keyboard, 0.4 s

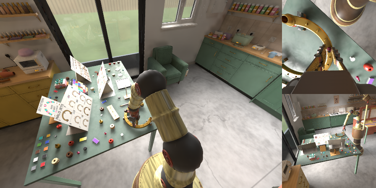R -55 883 466, -1 100 1, -43 0 -90, 21. Base. Camera 950, 0 72 70, 100 0 0

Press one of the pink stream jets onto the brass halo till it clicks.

> r12 z6
